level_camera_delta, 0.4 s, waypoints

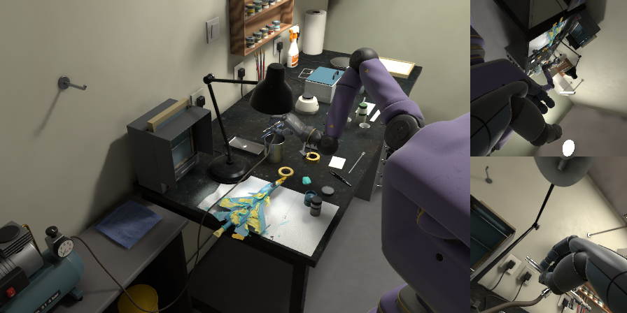R 115 710 1173, -72 46 51, -34 -89 32, 4, tips 17 31 105, 26 50 106, 7 50 106. L 210 596 332, 3 -86 52, -12 -52 -85, 31, tips 16 -17 105, 26 -63 107, 7 -63 107. Camera 891, -1 58 82, 100 2 0

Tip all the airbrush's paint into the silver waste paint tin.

R500521497477505475496t503534481i500476484m500486494 L500500500500500500501t500500500i500500500m500500500
